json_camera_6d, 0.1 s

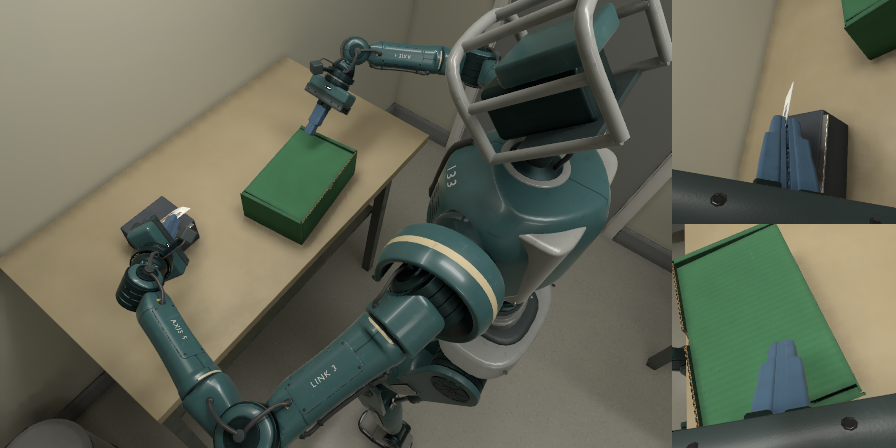R -61 -229 1166, -50 83 25, -76 -56 33, 0. L -324 -3 952, -5 -51 86, 41 78 48, 0. Base. Camera 973, 5 -57 -82
{"right": {"position": [-0.061, -0.229, 1.166], "rotation": [-0.417, 0.023, -0.909, -0.758, -0.560, 0.333], "gripper": 0.000}, "left": {"position": [-0.324, -0.003, 0.952], "rotation": [0.911, -0.375, -0.172, 0.410, 0.776, 0.480], "gripper": 0.000}, "base": [0.000, 0.000, 0.000]}

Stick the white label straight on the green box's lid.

{"right": {"position": [-0.061, -0.229, 1.166], "rotation": [-0.417, 0.024, -0.909, -0.758, -0.560, 0.333], "gripper": 0.000}, "left": {"position": [-0.323, -0.005, 0.950], "rotation": [0.911, -0.373, -0.176, 0.410, 0.776, 0.480], "gripper": 0.000}, "base": [0.000, 0.000, 0.000]}
